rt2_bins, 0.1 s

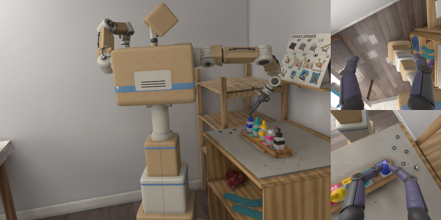R 221 -530 170, 11 58 -81, 98 -17 1, 9, tips 0 -13 145, 0 12 146. L 455 280 450, 0 0 -100, 0 -100 0, 126, tips 0 75 146, 0 -74 147. Base. Camera -1634 -292 679, 96 15 -24, 14 -99 -8

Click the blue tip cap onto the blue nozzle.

0 128 128 127 128 128 128 255 128 128 128 128 128 128 128 128 128 128 128 128 0 128 128 128 128 128 128 128 128 128
